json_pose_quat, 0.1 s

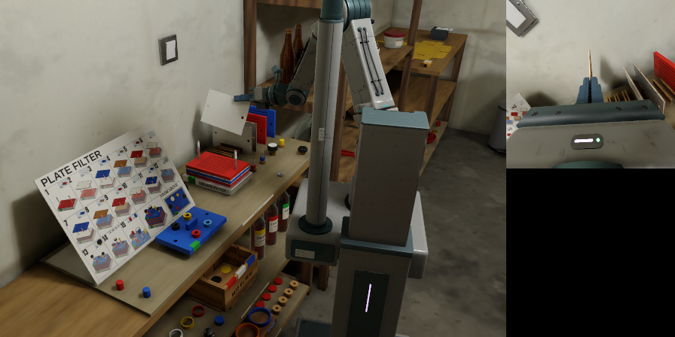R 398 482 269, 20 95 -24, 86 -29 -43, 3. Base. Camera -1087 77 833, 85 20 -48, 23 -97 0
{"arm": {"position": [0.398, 0.482, 0.269], "rotation": [0.486, -0.708, -0.347, -0.376], "gripper": 0.003}, "base": [0.000, 0.000, 0.000]}

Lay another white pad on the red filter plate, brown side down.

{"arm": {"position": [0.375, 0.478, 0.264], "rotation": [0.540, -0.718, -0.290, -0.328], "gripper": 0.000}}
